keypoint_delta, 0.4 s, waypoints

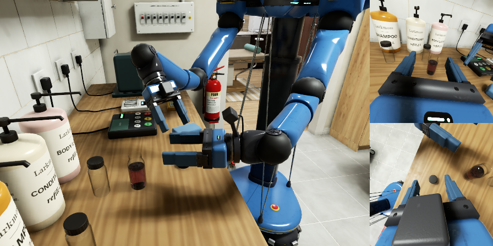R -32 293 596, 41 77 -49, -76 0 -64, 66. L -34 284 451, -99 7 12, 12 0 99, 75. Camera 423, -1 44 90, 100 1 0

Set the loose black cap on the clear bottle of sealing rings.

R502560499 L501556500
